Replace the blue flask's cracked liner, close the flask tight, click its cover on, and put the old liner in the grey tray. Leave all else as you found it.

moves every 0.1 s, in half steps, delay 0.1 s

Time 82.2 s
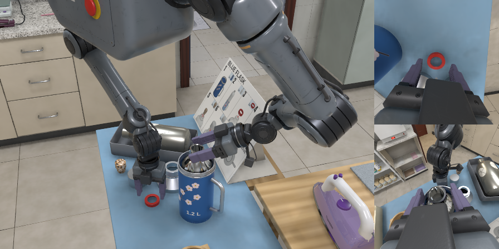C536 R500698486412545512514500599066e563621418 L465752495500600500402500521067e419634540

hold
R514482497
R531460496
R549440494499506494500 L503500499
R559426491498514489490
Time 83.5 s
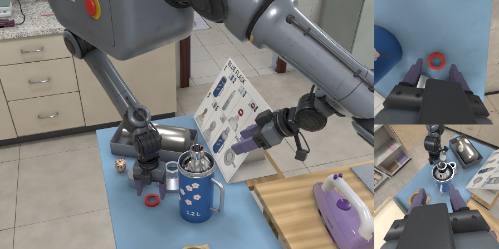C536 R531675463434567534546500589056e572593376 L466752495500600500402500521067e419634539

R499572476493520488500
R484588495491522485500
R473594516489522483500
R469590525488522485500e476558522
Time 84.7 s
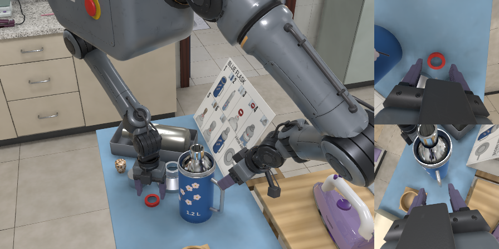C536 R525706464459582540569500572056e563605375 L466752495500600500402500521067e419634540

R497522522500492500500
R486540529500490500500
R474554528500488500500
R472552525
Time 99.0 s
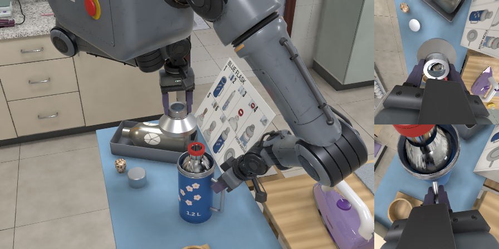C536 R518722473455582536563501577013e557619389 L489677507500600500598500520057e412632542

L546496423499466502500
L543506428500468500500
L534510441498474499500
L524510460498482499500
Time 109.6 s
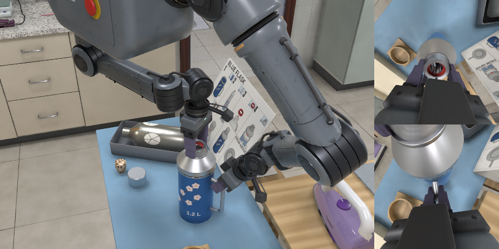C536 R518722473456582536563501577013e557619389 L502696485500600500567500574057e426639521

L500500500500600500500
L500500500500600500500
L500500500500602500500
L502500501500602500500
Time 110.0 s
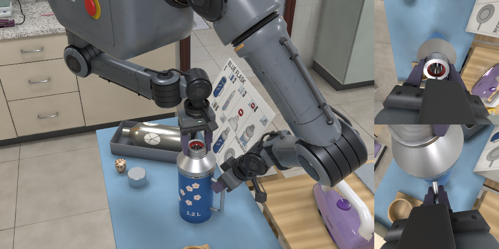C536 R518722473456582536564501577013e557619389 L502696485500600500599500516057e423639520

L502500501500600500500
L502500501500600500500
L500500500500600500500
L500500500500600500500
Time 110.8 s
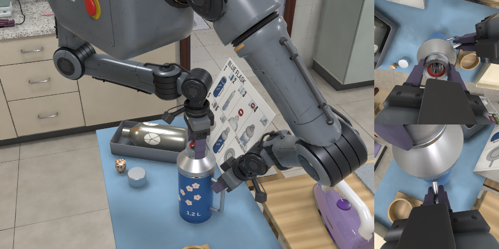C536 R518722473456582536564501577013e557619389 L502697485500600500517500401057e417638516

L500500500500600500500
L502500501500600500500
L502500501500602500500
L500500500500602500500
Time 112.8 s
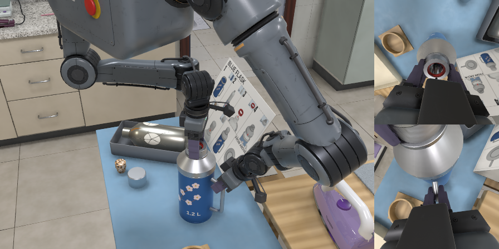C536 R518722473456582536564501577013e557618389 L502697485500600500527500596057e424639503

L500502500500550500500e501502503
L501502498500550500500
L500502500500546500500
L500502500500530500500
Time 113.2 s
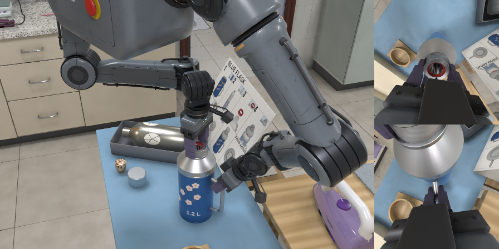C536 R518722473455582536564501577013e557619389 L502697485500600500558500582057e424639503

hold
hold
L498502499500506500513
hold
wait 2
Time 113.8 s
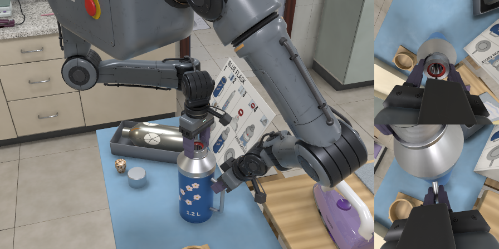C536 R518722473455582536564501576013e557619389 L502697485500600500566500575057e425639503

hold
hold
hold
hold
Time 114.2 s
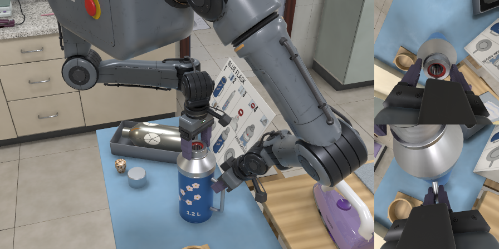C536 R518722473455582536563501577013e557619389 L502697485500600500568500573070e425639503

L502476501500494500500
L499454502500486500500e481490437
L489448502500482500500
L477452516500478500488
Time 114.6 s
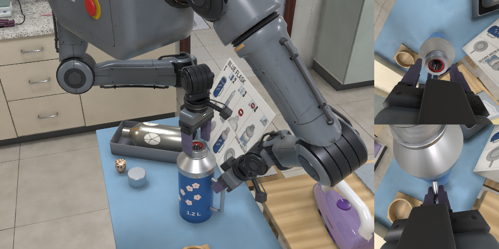C536 R518722473456582536563500577013e557619389 L502691485500600500563500578070e423638496

L454466534500474500500
L432482549502470501500
L418494559502466501500
L417500560500464500500
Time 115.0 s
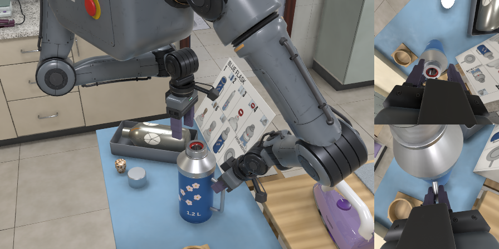C536 R518722473456582536564501577013e557619389 L490685494500600500545500589058e412634486

L414504561500464500500
L414508561500464500500
L417514560502464501500
L417518560502464501500
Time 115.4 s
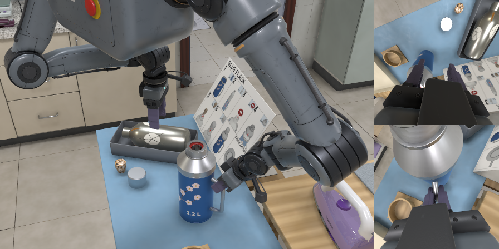C536 R518722473456582536564501577013e557619389 L469686509500600500515500599058e391626487

L417524560500464500500
L418532559500464500500
L422540557500464500500
L427550553500466500500
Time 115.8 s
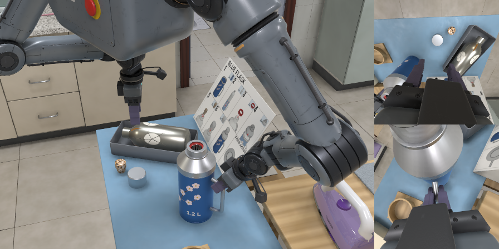C536 R518722473456582536564501577013e557619389 L453692520500600500491500600058e379620491

L433562547500466500500
L441572543500464500500
L455584532500464500500e484484528
L469594522503464499500e504504505
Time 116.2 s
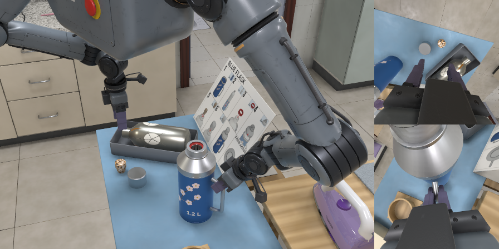C536 R518722473455582536563501577013e557619389 L438709531500600499461501592058e365611511

L481600514503464499500e520522494
L489602505500464500500e534536489
L497602501500466500500e545542486
L498596499500468500500e549542484
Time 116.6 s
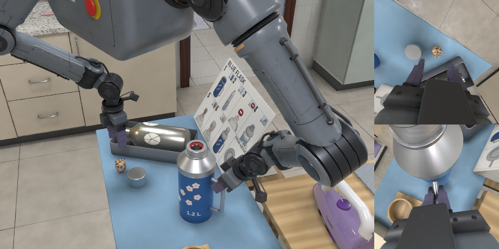C536 R518722473455582536563501577013e557619389 L436729533500600500440500580058e370616510

L501576498500474500500e542534487
L500552500501482498500e532522492
L498526499501490498500e515510495
hold
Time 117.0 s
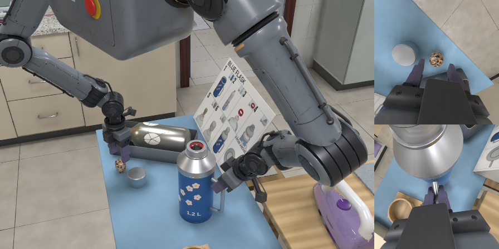C536 R518722473455582536563501577013e557619389 L436745533500600500427500568058e380623507

hold
hold
L498520499
L498538499
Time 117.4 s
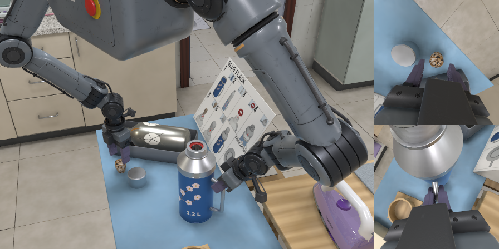C536 R518722473455582536563501577013e557619389 L435745533501600500427500568058e380623507

L500538500
L500530500
L500518500
hold
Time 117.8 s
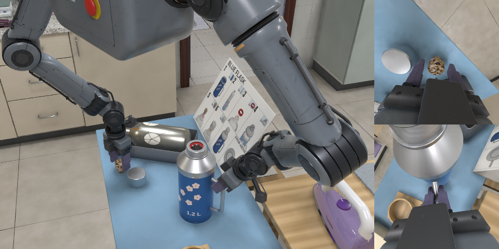C536 R518722473455582536563501577013e557619389 L435753533501600500427500568058e384627509

hold
L500498500500500500465
hold
L500500500
hold
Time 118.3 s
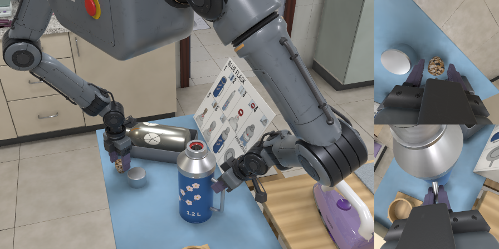C536 R518722473455582536563501577013e557619389 L435753533501600500427500568058e385627509

hold
hold
hold
hold
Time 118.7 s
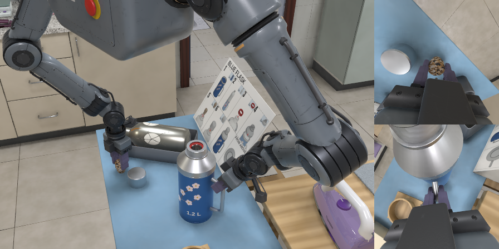C536 R518722473455582536563501577013e557619389 L435753533500600500427500568038e385627509

hold
hold
L498478499
L498452499e471480486
L497428501e460470481
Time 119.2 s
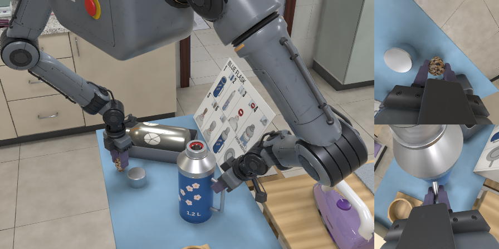C536 R518722473455582536563501577013e557619389 L435748533501600500427500568037e381625508

L500410500e453464481
L499400502e453460481
L500398500e459462478
L501398498e467466474
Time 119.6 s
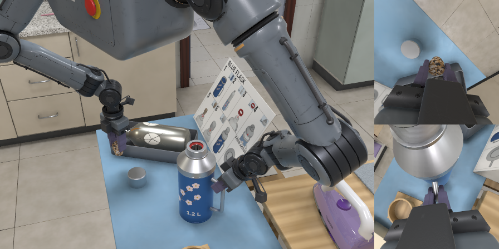C536 R518722473455582536563501577013e557619389 L435727533501600500427500568037e371616503

L505398496e477472466
L512402489e491480456
L525406480e508494443
L540414471e526508438
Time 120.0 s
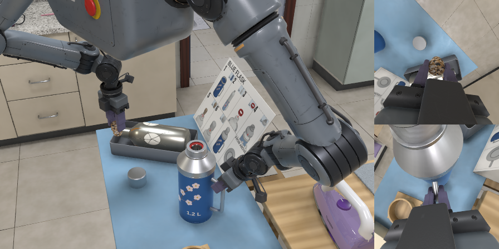C536 R518722473455582536563501577013e557619389 L438707531501600500427500568037e368612497

L550422464e542516436
L562434457e541518455
L571446451e530522486
L577456445e523528520
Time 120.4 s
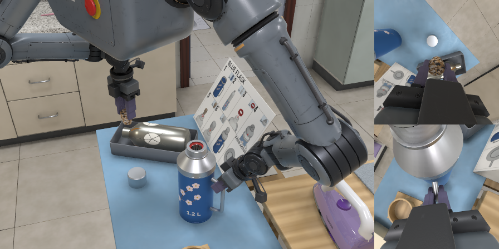C536 R518722473456582536563501577013e557619389 L450691523501600500427500568037e374614485

L578466443e529538536
L579474442e541544536
L582480441e555548529
L583486440e567548522
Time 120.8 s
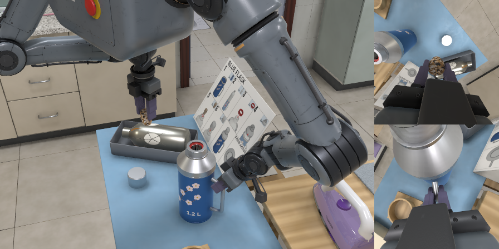C536 R518722473455582536563501577013e557619389 L467684510500600501427500568037e380622493

L583490440e576546516
L583494440e580540509
L582496441e584536507
L582498441e586530504
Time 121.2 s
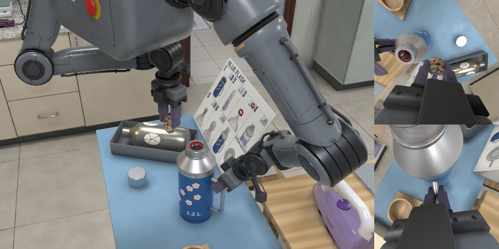C536 R518722473455582536563501577013e557619389 L485682497500600500427500568037e396632497

L575500444e583524502
L560502456e565516502
L541502470e547508502
L523500484e524504499
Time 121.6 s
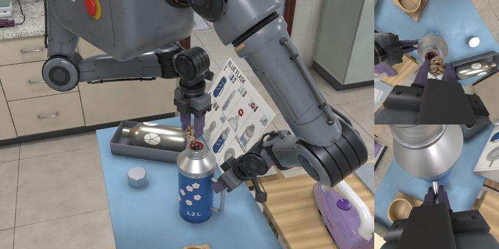C536 R518722473455582536563501577013e557619389 L500682487500600500427500568037e414637498

L506500494500500500500e507502500
hold
hold
L500514500
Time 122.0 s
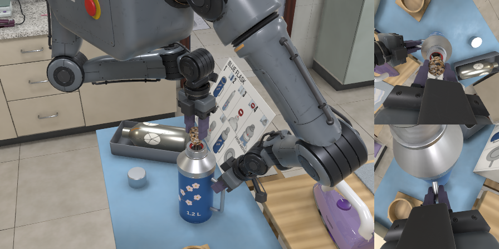C536 R518722473455582536563501577013e557619389 L502682485500600500427500568037e417638498

L500528500
L500528500
L498524499
L500520500
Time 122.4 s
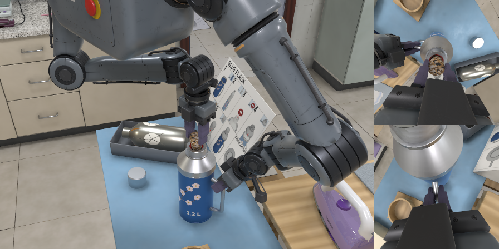C536 R518722473456582536563501577013e557619389 L502687485500600500427500568037e417638501

L500520500
L499520502
L499518502
L500510500
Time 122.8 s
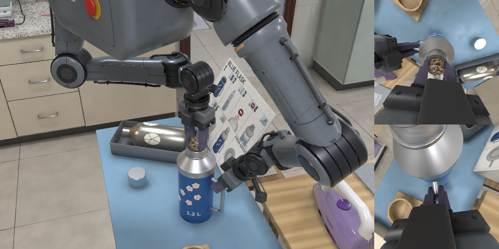C536 R518722473456582536563501577013e557619389 L502692485500600500427500568037e418638505

hold
hold
hold
L497504501502500501517
hold
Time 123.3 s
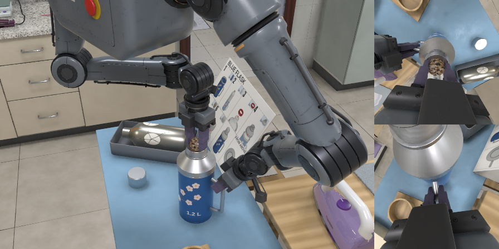C536 R518722473456582536563501577013e557619389 L502692485500600500427500568037e418639505

hold
hold
hold
hold
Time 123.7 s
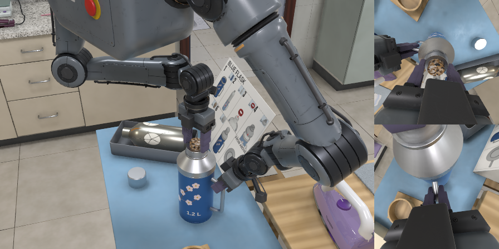C536 R518722473456582536563500577013e557619389 L502692485500600501427500568054e418639506

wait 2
L501478498
L500456500
L489448505
L475454517500500500532
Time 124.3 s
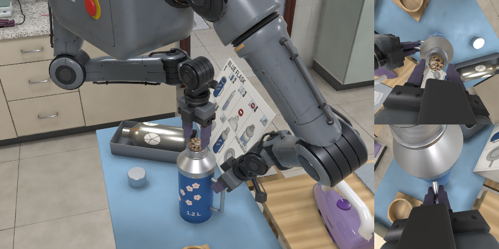C536 R518722473456582536563500577013e557619389 L502686485500600500427500568054e417638502

L453470531
L434486543
L421496551
L416504555
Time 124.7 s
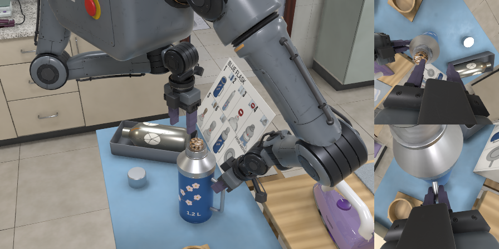C536 R518722473456582536564500577013e557619389 L490680493500600500427500568056e406635497

L416512555
L417518553
L420530553
L423540552
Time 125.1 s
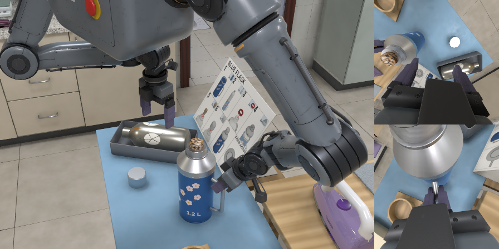C536 R518722473456582536564500577013e557619389 L469685506500600500427500568086e383625498

L429554547
L438566540
L452578533
L462586525e489476622
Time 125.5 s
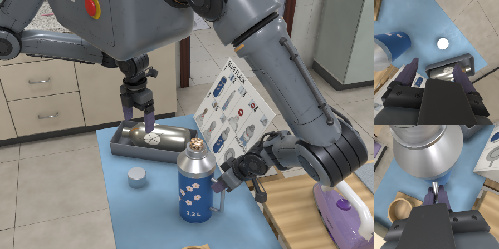C536 R518722473456582536563500577013e557619389 L457697514500600500427500568086e374619510

L471594519
L481600507
L493600507
L497600501e536528500
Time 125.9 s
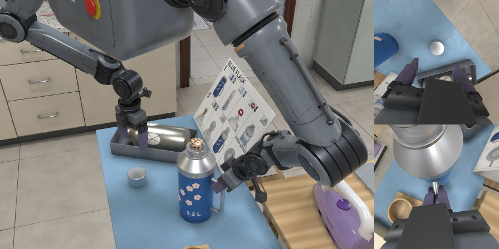C536 R518722473455582536563501577013e557619389 L451718518500600501427499568086e375617532

L501598498
L499592497
L499572502
L500550500
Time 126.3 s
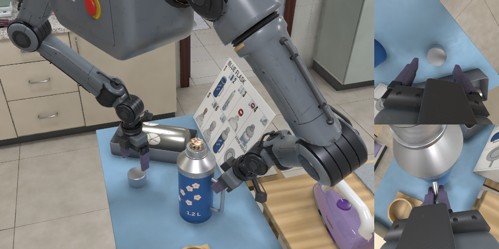C536 R518722473455582536563500577013e557619389 L451739518500600500427500568086e384624531

L500524500
hold
L498500499
L500500500
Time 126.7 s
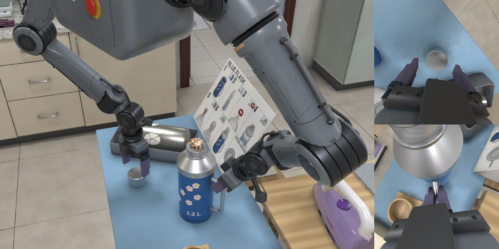C536 R518722473455582536563500577013e557619389 L451744518500600500427500568086e387626530

L500502500
L500520500
L500540500
L502552501
L500556500e535522483
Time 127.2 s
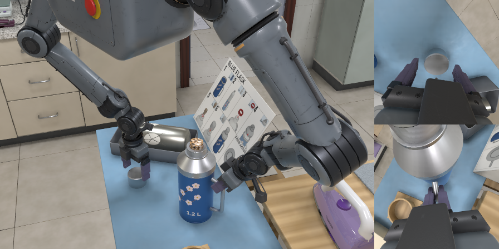C536 R518722473455582536563501577013e557619389 L451750518500600500427500568086e390628530

L500546500e531518482
L498530499
L499514502
hold
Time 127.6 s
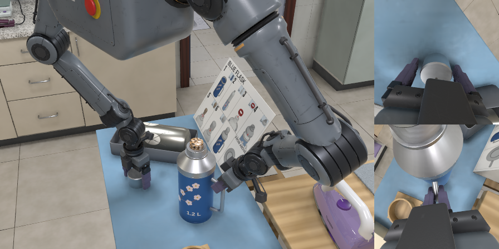C536 R518722473455582536563501577013e557619389 L451759518500600500427500568086e397631527

hold
L500498500500500500464
hold
hold
hold
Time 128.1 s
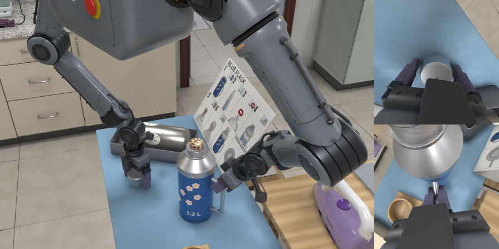C536 R518722473455582536563501577013e557619389 L451759518500600500427500568084e397632527

hold
hold
hold
hold
L500476500
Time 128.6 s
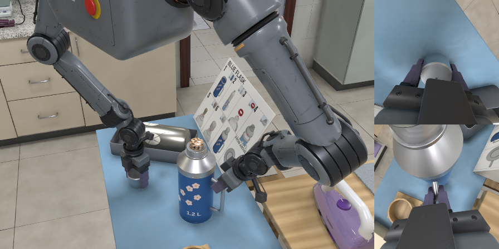C536 R518722473455582536563501577013e557619389 L451759518500600500427500568064e397632527

L500448500
L497422501
L498402499
L500392500e442462515
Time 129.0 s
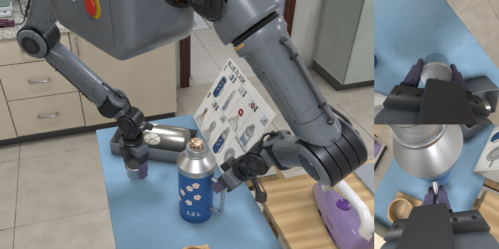C536 R518722473455582536563500577013e557619389 L451745518500600500427500568064e390628529

L502392501e447464508
L501392498
L502392497
L510392492499500502500
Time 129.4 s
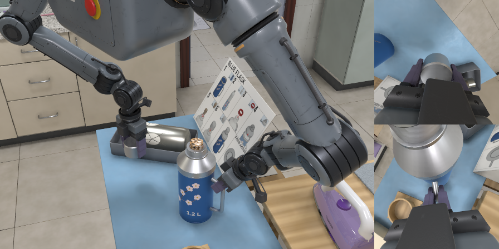C536 R518722473455582536563500577013e557619389 L451721518501600500427500568064e378619533

L520394487e478496442
L534402477e495516401
L545410468e518532366
L560424460e543540368
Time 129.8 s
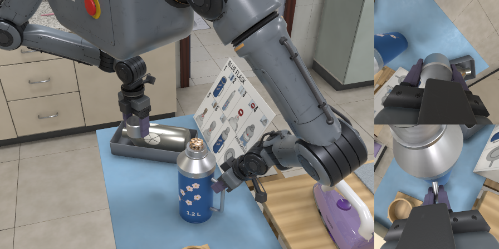C536 R518722473456582536563500577013e557619389 L457699514500600500427500568064e373617521

L571438453
L582452448
L587464444
L589478441
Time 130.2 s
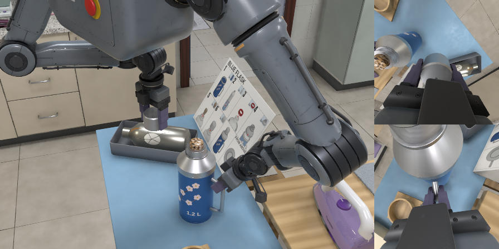C536 R518722473456582536563500577013e557619389 L473686504500600500427500568064e385626500

L592486441
L592494441
L585498443
L568502454
